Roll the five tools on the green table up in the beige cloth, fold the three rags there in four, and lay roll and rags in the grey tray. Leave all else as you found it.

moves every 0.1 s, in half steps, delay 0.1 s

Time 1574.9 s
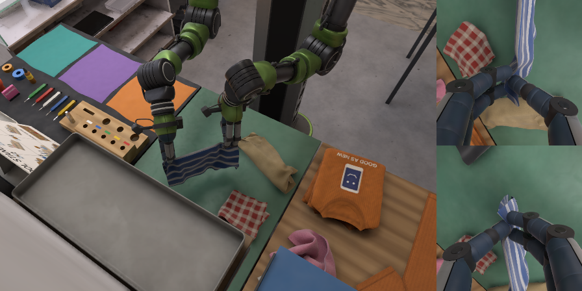C557 R460695362496596473471525593000t500493646i512506646m488505647e482664474 L502695374491592462469534589000t500507645i512495647m488494646e572667435

hold
hold
L502498501
hold
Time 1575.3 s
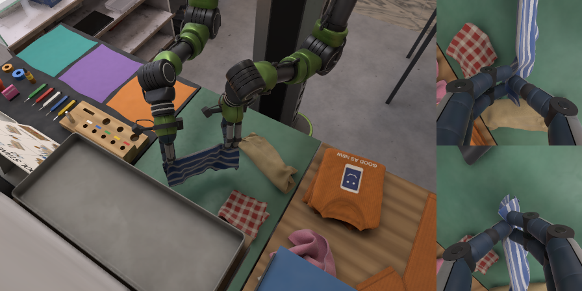C557 R460694362496596473471525593000t500493646i512506646m488505647e482664474 L502694374490591461469535588000t500507645i512495647m488494646e572667436

hold
hold
hold
hold
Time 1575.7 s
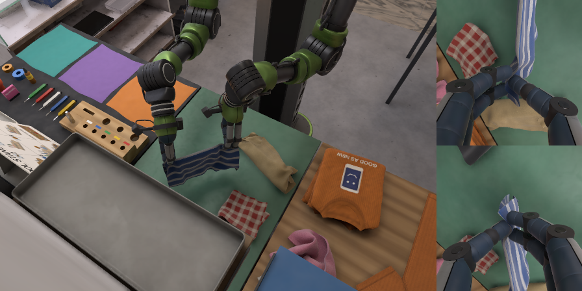C557 R460695362496596473471525593000t500493646i512506646m488505647e482664474 L502694374490591461469535588000t500507645i512495647m488494646e572667436

hold
hold
R501510498496500502500 L501510498502500497500
R500520497492500501500 L501520496505500494500
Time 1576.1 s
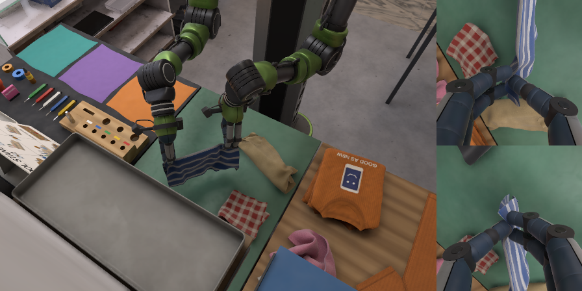C557 R460695362495596472471525592000t500493646i512506646m488505647e482664474 L502695374491592461469535589000t500507645i512495647m488494646e572667436

R501530498489500502500 L501528496506500492500
R500530500489500502500 L501530498506500492500
R500530507493500500500 L501530506503500492500
R498528513495500496500 L498530513500498493500
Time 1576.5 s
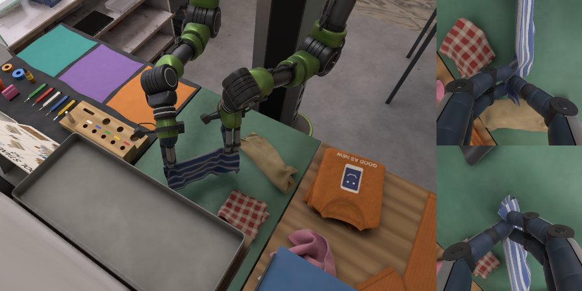C557 R460700361495594467471530591000t500493646i512506646m488505647e483666478 L502700373495593464470533590000t500507645i512495647m488494646e570667434

R493528522496500495500 L495528524498498493500
R491528531496498495500 L493528532498498493500
R491530536496498495500 L492528537498500493500
R491528536498498493500 L492528537
